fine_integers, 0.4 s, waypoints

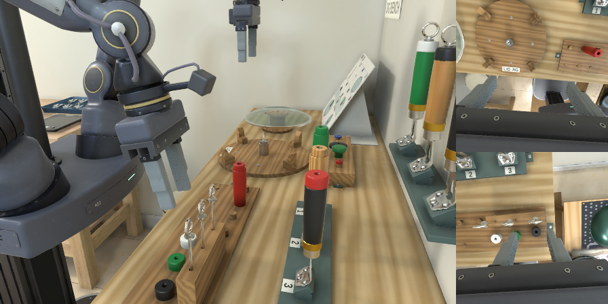R 437 -232 187, 21 0 -98, 0 -100 0, 46. L 427 294 321, 0 0 -100, 0 -100 0, 110. Base. Camera 637 -640 421, -26 89 -37, 96 27 -3
43708,-23161,18746,31208,5,3325,4566,42718,29365,32110,31399,6,-3,11000,0,0,0

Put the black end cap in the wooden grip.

40662,-23963,10669,31214,15,3239,4566,42776,29357,32083,31407,5,18,11000,-11,-10,1
